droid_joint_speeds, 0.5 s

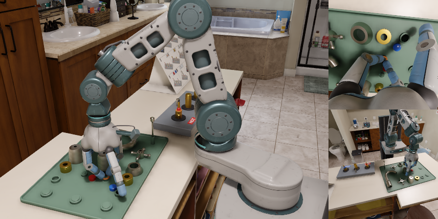R joints 20 -39 9 126 0 45 -34, 505 39 31, 0 0 -100, 61 79 0, 3, tips 0 -11 158, 114 0 146, 0 11 158, -115 0 146. Torso joints 585. Base. Camera 83 696 589, 31 -85 -43, -94 -34 -1

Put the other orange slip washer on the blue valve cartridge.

[-0.01, 0.01, -0.14, -0.06, 0.00, 0.20, 0.00, 1.00, 0.000, 0.000, 0.000, -0.020, 0.000, 0.012, 0.000, 0.000, 0.000, 0.016, 0.000, 0.011, 0.000, 0.000, 0.000, 0.000]
